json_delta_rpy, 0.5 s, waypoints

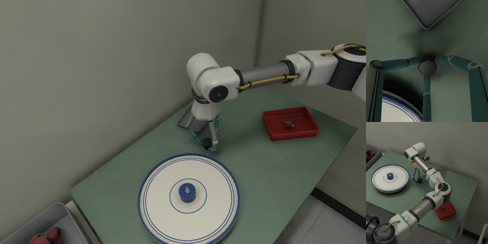R 682 -74 23, 0 1 -100, -81 -58 -1, 34, tips 0 -22 200, 21 12 200, -21 12 200. Base. Camera 321 304 667, 55 -44 -71, -70 -70 -11

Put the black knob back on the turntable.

{"arm": {"position": {"x": -1.9, "y": 4.6, "z": 32.5}, "rotation": {"roll": 0.0, "pitch": 0.1, "yaw": 0.7}, "grip": 0.10, "thumb": {"thumb_x": 0.0, "thumb_y": 12.6, "thumb_z": -3.7}, "index": {"index_x": -16.7, "index_y": -9.7, "index_z": -5.8}, "middle": {"middle_x": 16.8, "middle_y": -9.7, "middle_z": -5.8}}, "base": {"forward": 0.0, "left": -0.1, "turn_left": 0.0}}
